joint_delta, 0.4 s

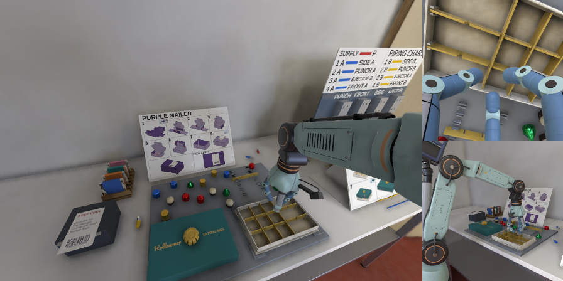R joints 1 1 102 0 65 -98, 421 -10 929, -1 0 -100, -11 99 0, 28, tips 0 -22 146, 19 11 147, -19 11 146. Torso joints 96. Base. Camera 88 210 1367, 86 0 -51, 0 -100 0

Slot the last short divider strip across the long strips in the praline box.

R478555416495530705501t500500500i500500500m500500500 B500500500
